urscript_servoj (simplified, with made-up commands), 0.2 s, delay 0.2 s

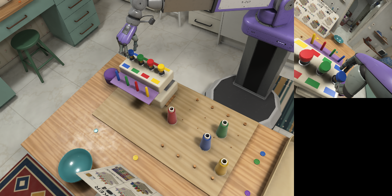R joints 38 101 209 21 -70 -37, 712 -404 256, -1 -1 -100, 100 -5 -1, 38, tips 15 21 122, 24 74 123, 6 74 123, -8 31 78, -18 32 70. Torso joints 693. Base. Camera 1230 266 1037, -37 -45 -81, -65 75 -11
servoj([0.6545, 1.7620, 0.209, 0.3661, -1.2264, -0.6376])
rq_move(151)
set_thumb([0.015, 0.021, 0.122])
set_index([0.024, 0.074, 0.123])
set_middle([0.006, 0.074, 0.123])
set_ring([-0.008, 0.031, 0.078])
set_little([-0.018, 0.032, 0.070])
set_torso([0.693])
set_base([0.000, 0.000, 0.0000])

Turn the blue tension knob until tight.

servoj([0.7028, 1.7477, 0.257, 0.6020, -1.4797, -1.1641])
rq_move(183)
set_thumb([0.015, 0.027, 0.122])
set_index([0.024, 0.065, 0.123])
set_middle([0.006, 0.069, 0.123])
set_ring([-0.008, 0.031, 0.077])
set_base([0.000, 0.000, -0.0005])
